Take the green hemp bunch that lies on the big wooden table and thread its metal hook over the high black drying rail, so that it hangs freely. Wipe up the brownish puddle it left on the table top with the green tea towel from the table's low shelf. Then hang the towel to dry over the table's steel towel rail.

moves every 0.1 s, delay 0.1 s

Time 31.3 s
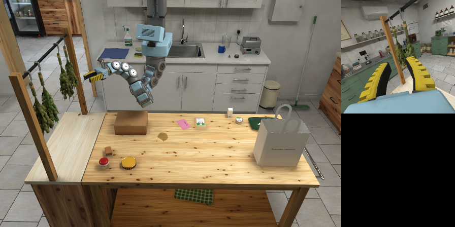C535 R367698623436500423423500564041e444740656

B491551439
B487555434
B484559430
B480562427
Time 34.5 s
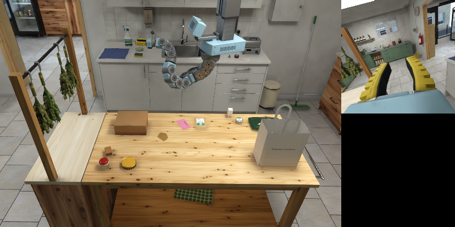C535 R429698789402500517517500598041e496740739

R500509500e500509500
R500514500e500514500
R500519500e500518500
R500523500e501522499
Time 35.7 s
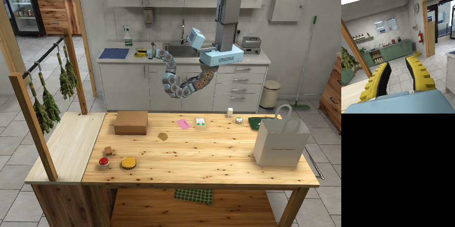C535 R429725789402500517517500598041e497766739

R500520500e500520500
R500521500e500521500
R500520500e500520500
R500518500e500518500
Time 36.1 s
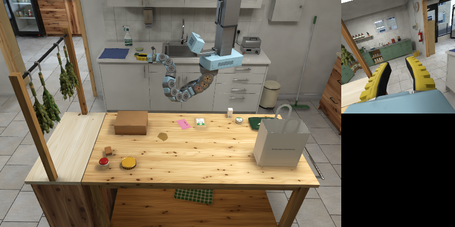C535 R430733789402500517517500598041e497773739

R500518500e500518500
R500518500e500519500
R500521500e500521500
R500522500e500522500
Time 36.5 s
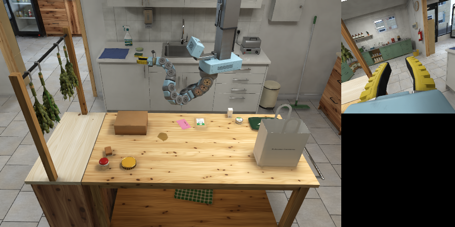C535 R429741789402500517517500598041e497781739

R500521500e500521500
R499517500e500519500
R499512500e499514502
R500507500e498508503
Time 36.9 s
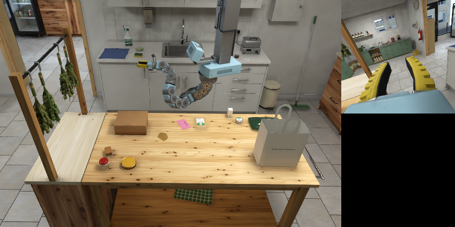C535 R429750789402500517517500598041e496792739

Re500503500
hold
hold
hold
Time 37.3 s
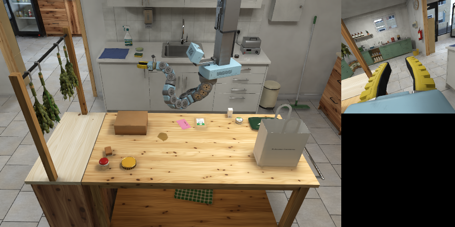C535 R429751789402500517517500598041e496792739

hold
R495523501500499497500
R490546502499498494500
R489555503499498493500
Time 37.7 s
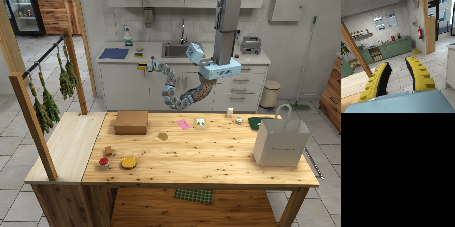C535 R427760790401504516516500599041e497798739

R489554503499498493500
R488554502499499492500
R489553502499499492500
R490553502499498492500
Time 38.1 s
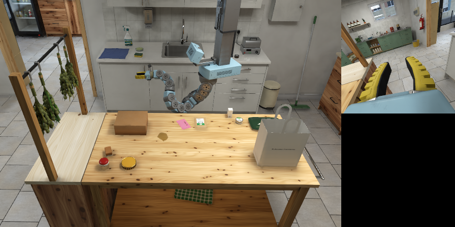C535 R422781790402514514514500599041e498809741

R491553502499498493500
R492554501499498493500e504541513
R495554499500498492500e504541513
R498555499500498492500e508533506
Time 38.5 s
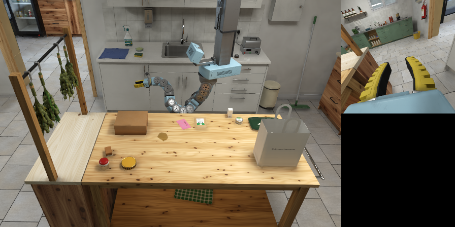C535 R418805791403524510511500599041e500824744

R499554497499497493500e511526501
R501555495499497493500
R503554495500498493500
R506553493500498493500
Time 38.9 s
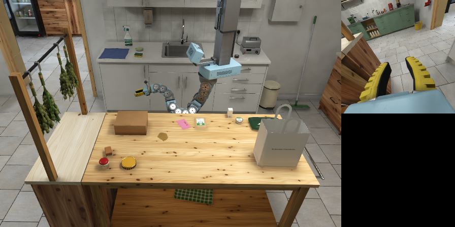C535 R418829790406534506507500600041e504837745

R508553492500498493500
R509552492500497493500e515521495
R511553491500497493500
R513551490500498493500
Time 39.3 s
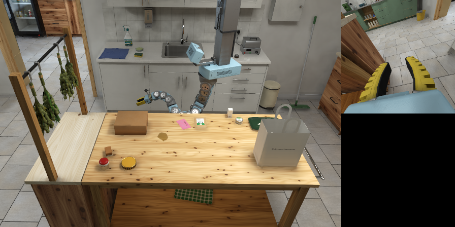C535 R422856786410544502502499600041e513851743

R514552488500497493500
R515550487500497494500
R516549486500497494500e519519492
R518549482500496494500e519518491
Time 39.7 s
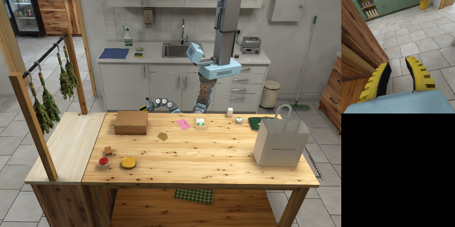C535 R428876781414551499498499600041e519859741

R518547480500495494500e519518491
R520546478501495494500
R520542476501494494535
R521540472501493494500
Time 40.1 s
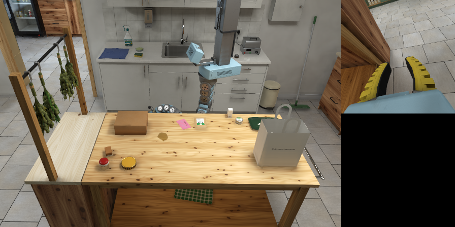C535 R436896771419558493490499600041e528868737

R522539469501493495500
R523536467501493495500
R524534464501492495500e522509485
R524532462502491495500
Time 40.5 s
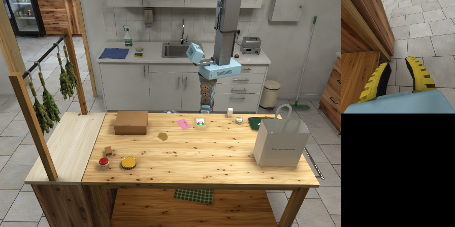C535 R447915756426565484478498598049e541876731

R524529459502490495500
R524526458501490496500
R525525458501489496500e522506487
R525522457501489496500e521503486
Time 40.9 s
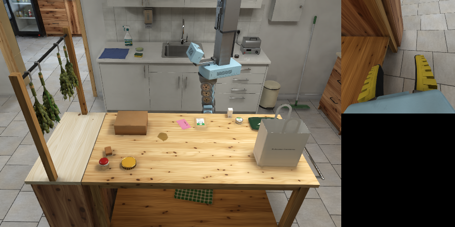C535 R458927737433570475463498593076e551879725

R524519456501489497500e521503487
R524517455502489498500e521502487
R526517456502489497500e521501487
R528516456501489497500e521501488
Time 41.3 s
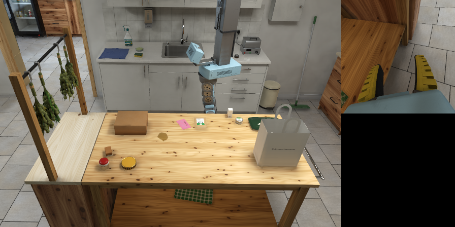C535 R468934720440573467450497586076e558880720

R529515457501489497500e521500489
R531515457501490497500e521500489
R532514458501490498500e522500490
R534514459501489498500e522498490
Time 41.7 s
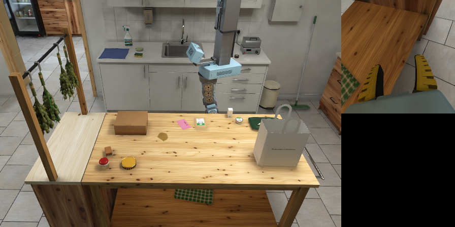C535 R481941700449576460436498577076e567880715

R535513460501489498500
R536512461501490498500
R538511463501490498500
R540511464501490498500
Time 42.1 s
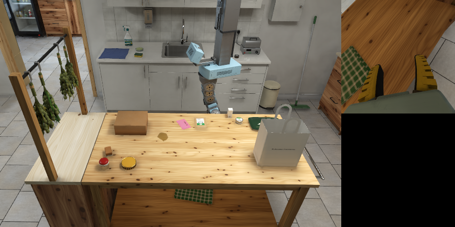C535 R497947683458578454425499566076e577879710

R540510466502491499500e522495491
R541509467502491499500
R544509467501491498500e524500499
R545508469501491498500e525501502
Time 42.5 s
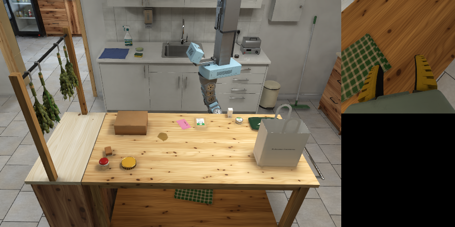C535 R514951667467580451416499555076e587877707

R545507472501492499500e524502503
R545506472501492500500e525500504
R547506473501492499500e523501505
R548506474501492499500e522501505
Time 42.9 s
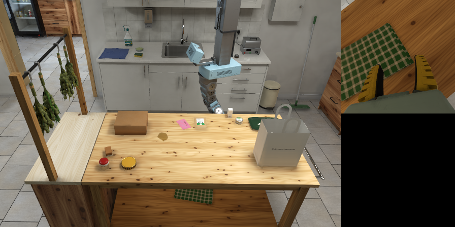C535 R535954654474582449410499544076e598878708

R548505474501492499500e520501504
R548505474501492499500e518500502
R547505474501492499500e515501501
R547505474500492499500e513501500
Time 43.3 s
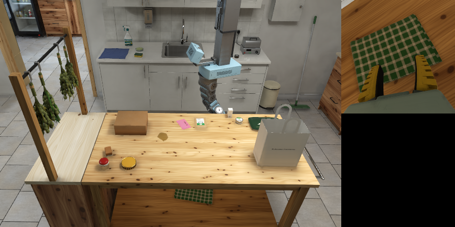C535 R559957641483584449405499531076e609878709

R546504474500492500500e512499496
R546504474501492499500e510499496
R544504475501492499500e506503495
R526503486500495499500
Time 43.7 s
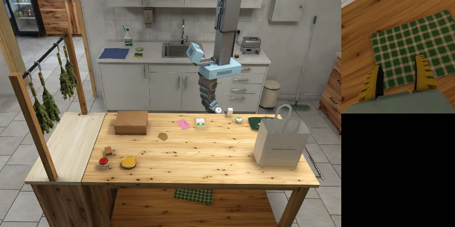C535 R577958631488585448402499521076e613877707

R509501496
hold
hold
hold
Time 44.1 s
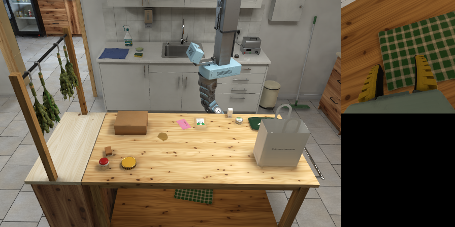C535 R581959629490585448402500518076e614878706

hold
hold
R498500501
hold
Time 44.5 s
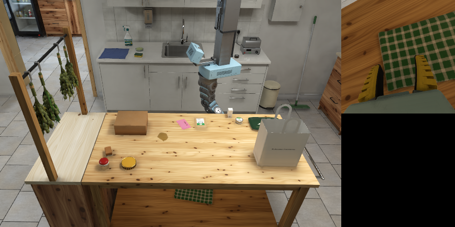C535 R581959629490585448402500518076e613878706

hold
hold
R499508489505500499500
R497516479509500498500
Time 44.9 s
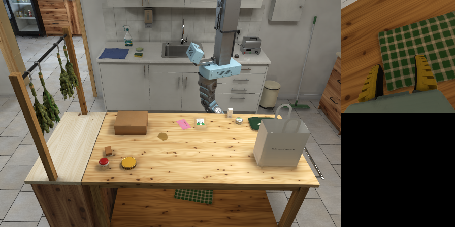C535 R581960629491585449402500518076e613878706

R495515475509500498500
R497513482508500498500
R499513488507500498500
R498513489506500498500
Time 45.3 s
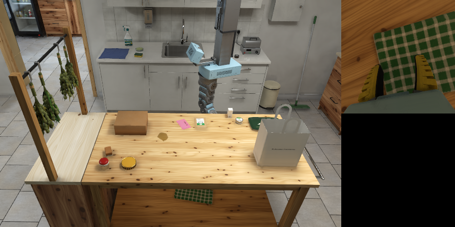C535 R579967620491591461402499519076e601880695

R498513489505500498500
R499515494
R500515499502499498500
R501511501
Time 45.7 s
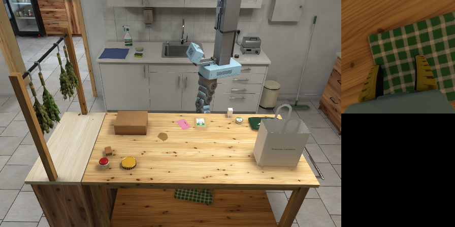C535 R578972616492594466402498520076e588881687

hold
hold
hold
hold
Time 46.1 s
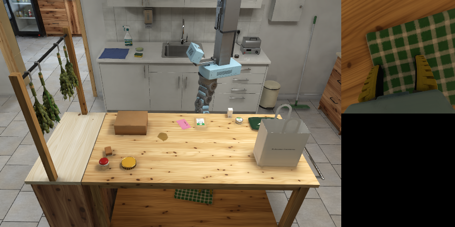C535 R578974616493594467402499519076e584882685

hold
hold
R501501501
hold
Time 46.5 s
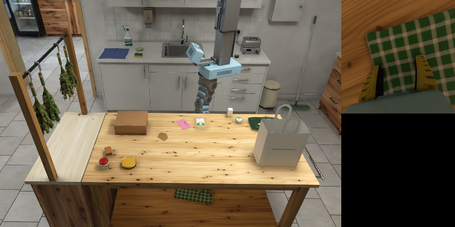C535 R578974616493594467402500519076e584882685

R501500500
hold
R501500500
hold
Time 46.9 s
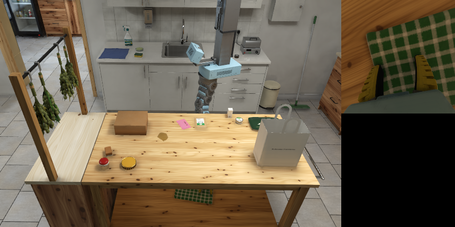C535 R578974616493594467402500519076e584882685

hold
R500501500
R500502500
R500503500
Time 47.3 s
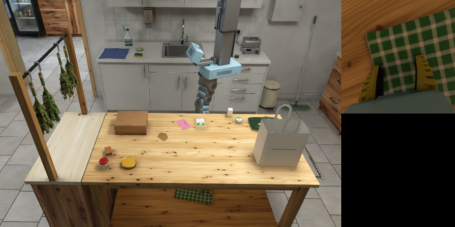C535 R578975616493594467402500519076e584882685

R501503500
R500502500
hold
hold
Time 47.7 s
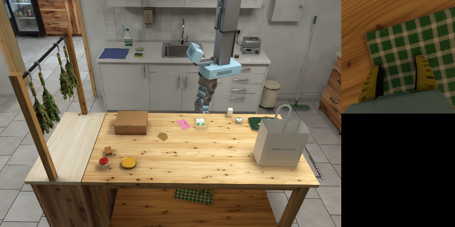C535 R579975616493594466402500519076e583882685

R499502500500500500490
R499502500500500500490
R500502500500500501490
R500502501500500501490
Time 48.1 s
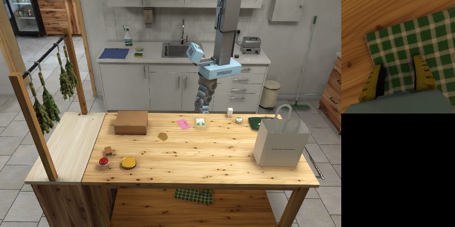C535 R578975616494594466402500519069e583882685

R501502501501500500490
R500503502501500500490
R498502501500500501490
R498502501500500501494
